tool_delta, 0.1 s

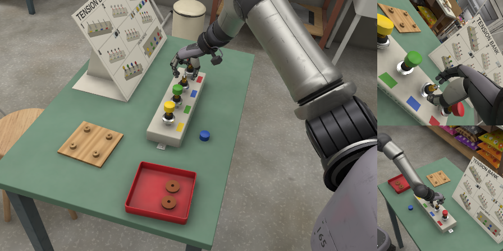R 48 620 846, 0 100 0, -97 0 25, 36, tips 13 15 104, 20 64 105, 5 64 105, -8 34 55. Base. Camera 724, 7 70 71, 100 -10 0

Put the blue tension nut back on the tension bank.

R520485465500500500499t500500500i500500500m500500500r500500500 B500500500
